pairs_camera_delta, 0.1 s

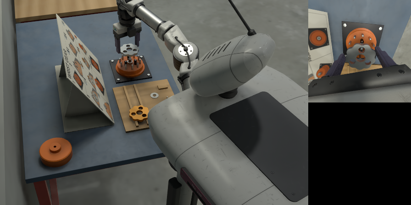R -112 -238 1844, -2 73 68, 84 -36 41, 81. Base. Camera 1208, 2 -73 -68

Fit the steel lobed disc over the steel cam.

position x=-1 y=+10 z=+18 rotation rx=+0.4 ry=+0.1 rz=-0.2 grip=-10
